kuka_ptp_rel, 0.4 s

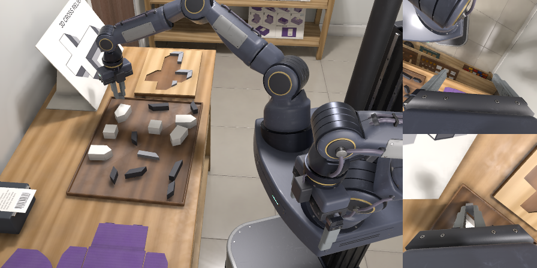R joints 42 52 24 55 -39 70 -128, 537 -525 54, 0 0 -100, -93 -37 0, 16. L joints -34 -26 -17 120 -27 92 20, 230 279 296, 0 0 -100, 0 100 0, 110. Torso joints 464. Base. Camera 534 646 930, -18 -70 -69, -97 26 -1

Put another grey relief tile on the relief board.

R: PTP_REL {A1 1.43, A2 -3.19, A3 -1.97, A4 1.40, A5 2.93, A6 0.16, A7 11.11}
R: GRIP(9.2)
